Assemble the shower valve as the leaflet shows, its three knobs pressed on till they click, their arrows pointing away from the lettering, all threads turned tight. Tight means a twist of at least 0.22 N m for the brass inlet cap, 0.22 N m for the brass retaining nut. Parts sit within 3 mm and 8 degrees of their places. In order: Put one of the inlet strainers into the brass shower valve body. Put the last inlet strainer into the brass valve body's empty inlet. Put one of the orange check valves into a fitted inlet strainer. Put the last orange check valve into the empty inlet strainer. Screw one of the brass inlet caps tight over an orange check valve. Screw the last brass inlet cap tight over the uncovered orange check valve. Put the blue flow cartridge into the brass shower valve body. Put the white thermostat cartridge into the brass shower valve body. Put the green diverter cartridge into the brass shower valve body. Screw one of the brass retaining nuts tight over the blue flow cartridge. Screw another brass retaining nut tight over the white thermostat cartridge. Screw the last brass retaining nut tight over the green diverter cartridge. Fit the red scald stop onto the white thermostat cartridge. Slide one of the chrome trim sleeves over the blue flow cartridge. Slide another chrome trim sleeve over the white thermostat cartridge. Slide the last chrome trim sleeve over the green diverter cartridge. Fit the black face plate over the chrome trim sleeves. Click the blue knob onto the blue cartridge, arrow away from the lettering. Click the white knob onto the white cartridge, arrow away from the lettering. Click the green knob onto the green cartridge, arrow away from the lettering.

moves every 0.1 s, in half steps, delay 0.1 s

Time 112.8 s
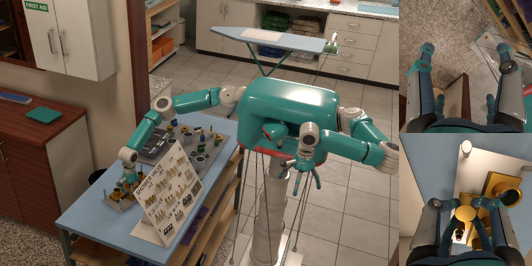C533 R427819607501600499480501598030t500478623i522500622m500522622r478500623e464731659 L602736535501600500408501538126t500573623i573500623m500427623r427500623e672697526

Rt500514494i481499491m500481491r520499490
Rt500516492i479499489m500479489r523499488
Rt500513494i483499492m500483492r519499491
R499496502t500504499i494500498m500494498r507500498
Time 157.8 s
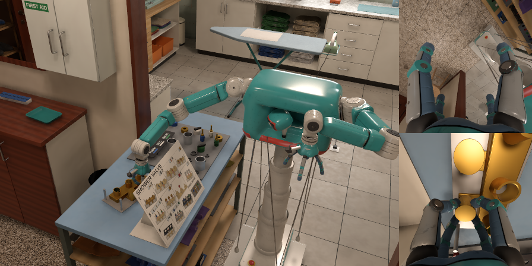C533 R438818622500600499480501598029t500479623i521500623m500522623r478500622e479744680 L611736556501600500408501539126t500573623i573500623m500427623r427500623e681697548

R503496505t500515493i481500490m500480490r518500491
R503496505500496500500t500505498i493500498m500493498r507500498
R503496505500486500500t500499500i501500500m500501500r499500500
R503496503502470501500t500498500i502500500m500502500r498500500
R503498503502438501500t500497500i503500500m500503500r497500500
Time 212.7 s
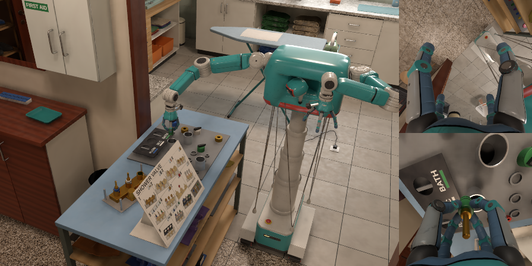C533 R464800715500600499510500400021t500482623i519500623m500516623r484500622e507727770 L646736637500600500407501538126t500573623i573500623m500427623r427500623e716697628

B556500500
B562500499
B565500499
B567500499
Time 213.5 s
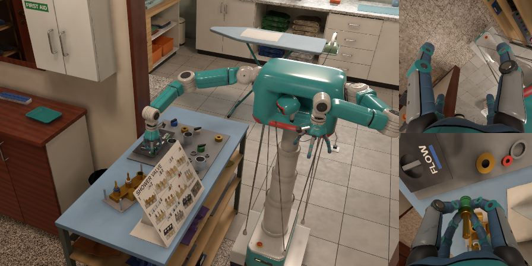C533 R443801664500600500510500400020t500482623i519500623m500516623r484500622e486727719 L625736585501600500407501538126t500573623i573500623m500427623r427500623e695697577

B555500499
B549500499
Ri474501484r521501488 B541500499
B532500499
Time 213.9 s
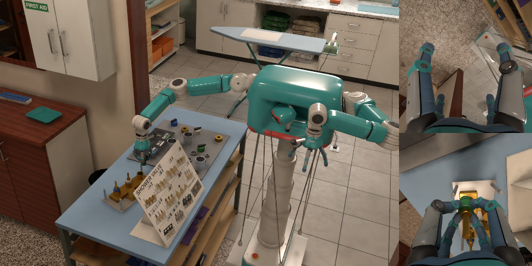C533 R435801646500600500509500400020t500482623i519500623m500516623r484500622e480727704 L617736567501600500407501538126t500573623i573500623m500427623r427500623e688697562

Ri474501484r521501488 B522500500
Ri474501484r520501488 B512499500
Ri474501484r520501488
Ri474501484r520501488
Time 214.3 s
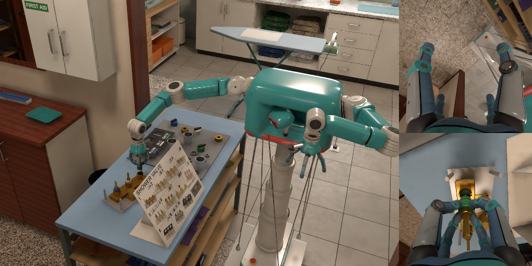C533 R432800639500600500509500400020t500482623i518500623m500516623r484500622e476727695 L614736560501600500408501538126t500573623i573500623m500427623r427500623e684697552

Ri474501484r520501489
Ri474501484r520501489
Ri474501484r520501489
Ri474501484r520501489
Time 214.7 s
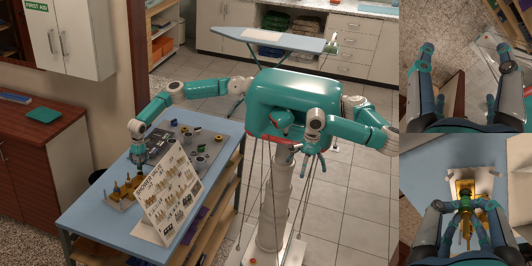C533 R432800639500600500509500400020t500482623i518500623m500516623r484500622e476727694 L614736560501600500408501538126t500573623i573500623m500427623r427500623e684697552

Ri474501484r520501489
Ri474501484r520501489
Ri474501484r520502489
Ri474501484r520502489
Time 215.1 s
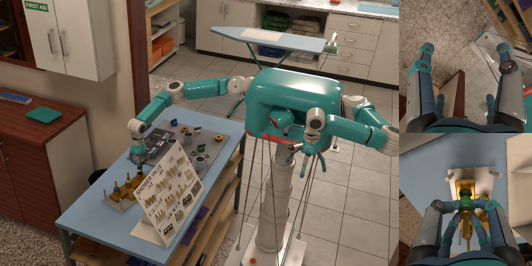C533 R432800639500600500509500400020t500482623i518500623m500516623r484500622e476727695 L614736560501600500408501538126t500573623i573500623m500427623r427500623e684697552

R499506502501502498500i474501484r520502489 B500500500
R497522501501502496500i474502484r520502489
R498530499501502496500i474502484r520502489
R500526500i474502484r520502489
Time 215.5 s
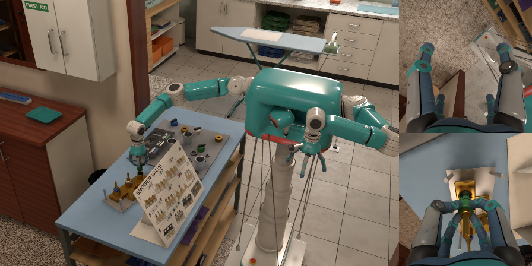C533 R432804639502600500508500400020t500482623i518500623m500516623r484500622e476729693 L614736560501600500408501538126t500573623i573500623m500427623r427500623e684697552

R501522503i474502484r520502489
R501520503i474502484r520502489
R499520502i474502484r520502489
R499522502i474502484r520502489
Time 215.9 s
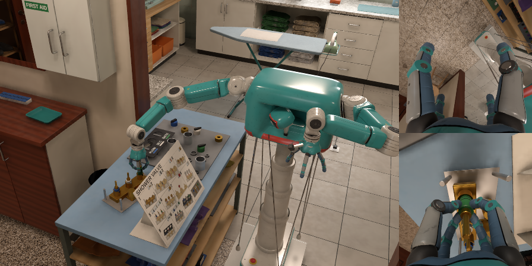C533 R432810639502600500508500400020t500482623i518500623m500516623r484500622e477734690 L614736560501600500408501538126t500573623i573500623m500427623r427500623e684697552

R502526501i474502484r520502489
R501524503i474502484r520502490
R500516500i474502484r520502490
Ri474502484m499475485r520502489
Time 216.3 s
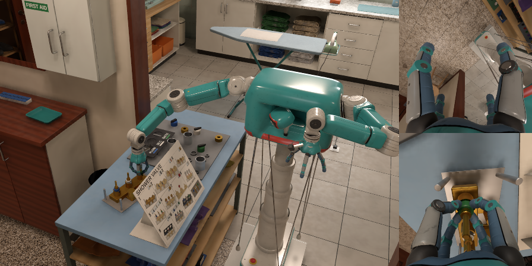C533 R432815639502600500508500400020t500482623i518500623m500516623r484500622e478736689 L614736560501600500408501538126t500573623i573500623m500427623r427500623e684697552

Ri474502484m499476486r520502489
R501502503i474502484m499476486r520502489
Ri474502484m499476486r520502489
Rt500510495i486501493m500487494r510501495
Rt500499500i499500500m500499500r501500500
Rt500499500i501500500m500501500r499500500
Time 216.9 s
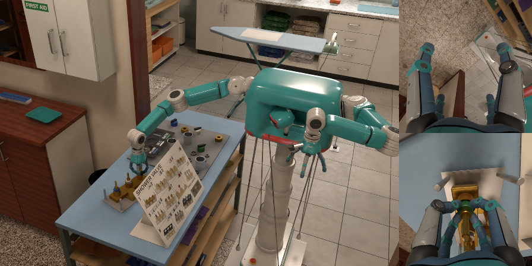C533 R432815639502600500508500400021t500482623i519500623m500516623r484500623e478737689 L614736560500600500408500538126t500573623i573500623m500427623r427500623e684697552

Rt500498500i502500500m500503500r497500500
Rt500497500i503500500m500504500r496500500
Rt500496499i504500499m500507500r493500500
Rt500497500i504500500m500508501r492500501
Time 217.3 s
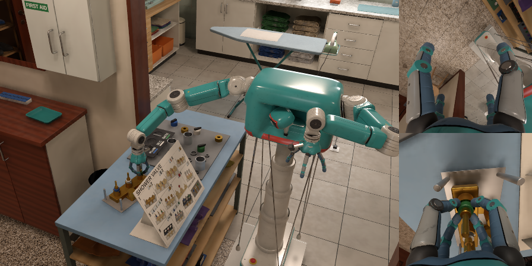C533 R432815639502600500508500400028t500477623i522500623m500519622r480500622e478737689 L614736560501600500408501538126t500573623i573500623m500427623r427500623e684697552

R502500501i502500500m500509502
R500488500m500506501r498500500
R500464500m500501500
R501438503m500499500
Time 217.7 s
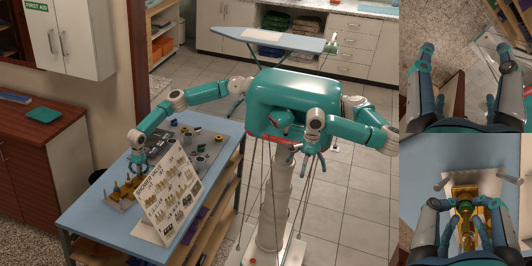C533 R432813639502600500508500400037t500476623i524500623m500526623r475500623e477735690 L614736560501600500408501538126t500573623i573500623m500427623r427500623e684697552

R506418508
R525424527498492499500t500491500i509500500m500508500r491500500
R554452554497482501500t500488500i512500500m500511500r488500500
R577478576499476502500i510500500e509414593
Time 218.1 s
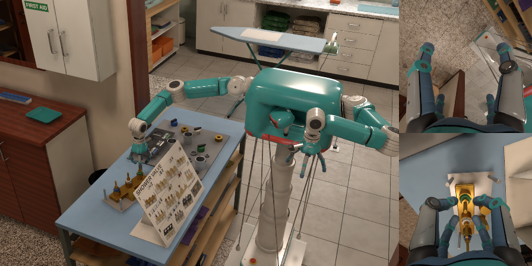C533 R436799643501600500512499401044t500471623i528500623m500529623r472500623e476727697 L614736560501600500408501538126t500573623i573500623m500427623r427500623e684697552

R587490583499472502500m500505500
R588496582500472500500
R587498579500472500500
R574498567500476500500
